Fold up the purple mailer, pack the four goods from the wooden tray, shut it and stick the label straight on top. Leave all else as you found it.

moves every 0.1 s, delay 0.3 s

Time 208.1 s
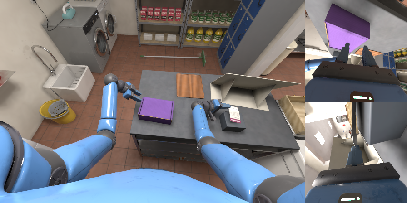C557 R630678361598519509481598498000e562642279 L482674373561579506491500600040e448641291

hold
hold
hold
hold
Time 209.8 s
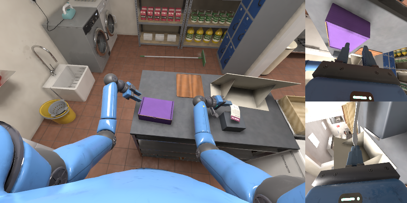C557 R629672360597524509476597497000e562642277 L482673373561579506491500600040e448640291

hold
hold
hold
hold
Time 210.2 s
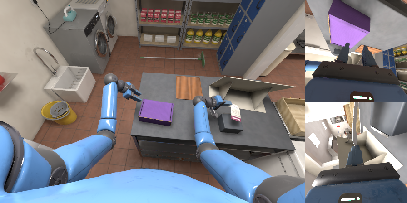C557 R629672360597524509476597497000e562643277 L482674373561579506491500600040e448641291

R489491501504498500500
R479482502509496500500
R474480502515496503500
R473483501521498509500
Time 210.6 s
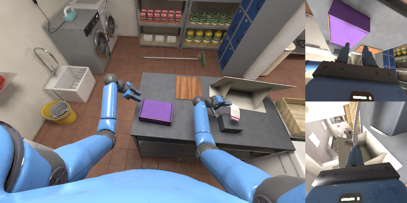C557 R628672360597524510476597498000e561643275 L482674373561579506491500600040e448641291

R472486501529501518500
R472489501536503525500
R470492500538505529500
R469494498535506531500
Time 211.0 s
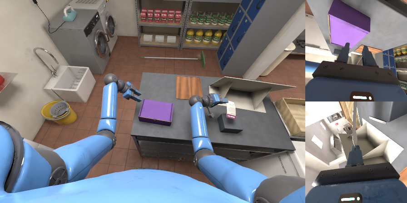C557 R617664361593529521466591523000e558646268 L482674373561579506491500600040e449641291

R467496496532506532500
R466498495528507532500
R466500494524508533500
R466503493521508534500
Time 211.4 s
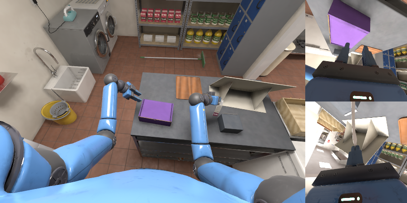C557 R603661361577552538438543566000e557649260 L482674373561579506491500600040e448641291

R467506492518509534500
R467507491514510535500
R467509489511511535500
R468511489508512535500
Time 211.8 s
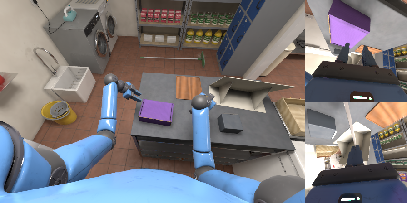C557 R588661358551568552441484579000e557650252 L482674373561579506491500600040e448641291

R468511489504512535500
R467511489501512535500
R467511491499513535500
R467512492496513535500
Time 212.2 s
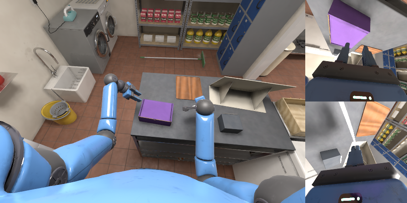C557 R573665354521579558474447581000e557651246 L482674373561579506491500600040e448641291

R466512492493513535500
R466511493490513535500
R466510494487513534500
R466510495485513534500
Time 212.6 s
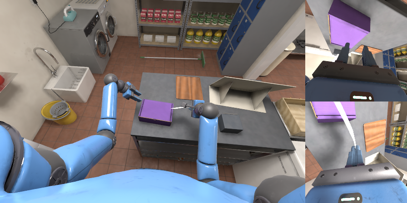C557 R558670350488583554520448583000e558651244 L482674373561579506491500600040e448641291

R466510496481512534500
R467510496478511533500 L500500500
R467509497475510532500 L502505501
R467509498472510532500 L504510503500501500500
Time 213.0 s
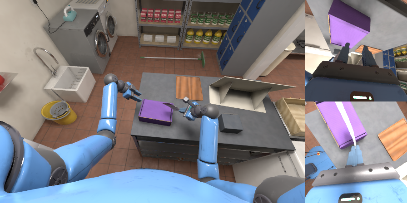C557 R543674347455578543556486582000e558651247 L482674373561579506491500600040e448641291

R468508499469509531500 L505511504500502500500
R469508500466507530500 L505511504
R469507501462507530500 L505511503500501500500
R473507501461506527500 L505510503500502500500
